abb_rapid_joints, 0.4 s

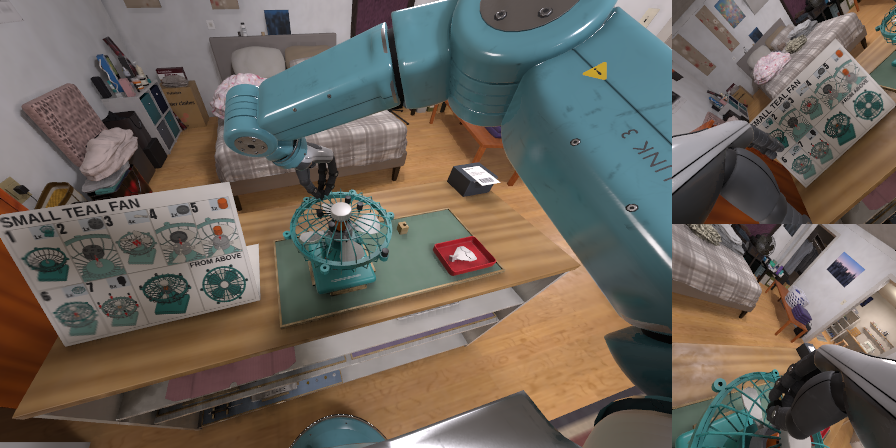R joints 126 0 -121 80 91 -95 126, 554 -85 245, 1 -11 -99, 56 -82 9, 4, tips 16 37 123, 25 56 125, 6 56 125. L joints -5 64 68 138 89 -111 24, 300 426 317, 0 0 -100, -100 0 0, 96, tips 15 12 123, 21 -106 124, 4 -106 125. Torso joints 273. Base. Head -14 46. Camera 160 -20 549, 68 -17 -72, -25 -97 0
T_ROB_R: MoveAbsJ [126.3,0.4,-120.9,80.5,90.8,-94.8,125.8], vmax, fine, tool0;
T_ROB_R: g_MoveTo 3.8;
T_ROB_R: Set_thumb [15.8,36.9,123.3];
T_ROB_R: Set_index [24.5,55.9,125.1];
T_ROB_R: Set_middle [5.9,55.6,124.6];
T_ROB_L: MoveAbsJ [-5.2,63.5,68.3,137.7,89.2,-111.5,24.3], vmax, fine, tool0;
T_ROB_L: g_MoveTo 96.0;
T_ROB_L: Set_thumb [15.1,12.0,123.1];
T_ROB_L: Set_index [21.2,-105.6,124.2];
T_ROB_L: Set_middle [4.1,-106.2,125.3];
Set_torso [273.3];
Set_base [0.0,0.0,0.0];
Set_head [-14.3,45.8];

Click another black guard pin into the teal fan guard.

T_ROB_R: MoveAbsJ [118.8,-2.4,-115.8,66.8,80.6,-92.1,114.2], vmax, fine, tool0;
T_ROB_R: g_MoveTo 0.0;
T_ROB_R: Set_thumb [16.5,49.1,118.9];
T_ROB_R: Set_index [22.5,48.2,122.2];
T_ROB_R: Set_middle [5.5,49.4,121.7];
T_ROB_L: MoveAbsJ [-5.3,63.5,68.4,137.7,89.1,-111.4,24.3], vmax, fine, tool0;
